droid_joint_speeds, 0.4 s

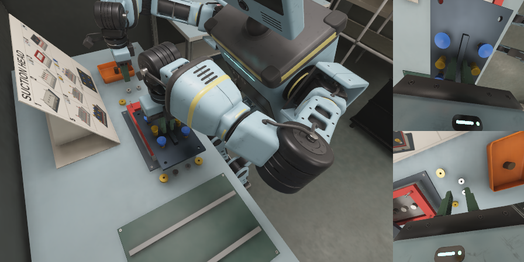R joints 132 45 -82 103 -81 102 -116, 512 -220 90, 0 0 -100, -8 -100 0, 30. L joints 142 26 -89 99 108 -96 -16, 489 87 118, -1 1 -100, -100 -1 1, 12. Torso joints 304. Base. Camera 627 440 589, -34 -50 -79, -86 50 6

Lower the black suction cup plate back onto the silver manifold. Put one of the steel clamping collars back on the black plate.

[-0.15, 0.08, -0.07, 0.08, -0.14, -0.15, -0.18, 0.73, -0.02, -0.52, -0.01, -0.37, -0.02, 0.06, 0.14, 1.00, 0.000, 0.000, 0.000, 0.000]
